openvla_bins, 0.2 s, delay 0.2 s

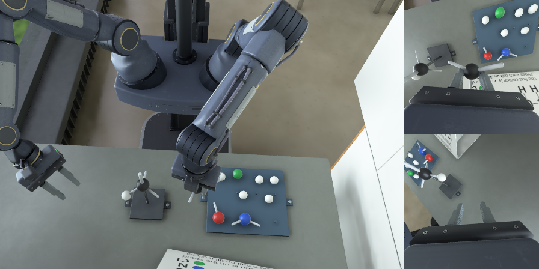R -360 145 932, 47 64 61, -70 69 -19, 40. L -17 141 912, -3 53 85, 94 30 -15, 36. Base. Camera 1043, 3 -53 -85

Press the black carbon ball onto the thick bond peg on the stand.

128 128 128 128 128 128 93 107 119 120 129 112 102 0 128 128 128
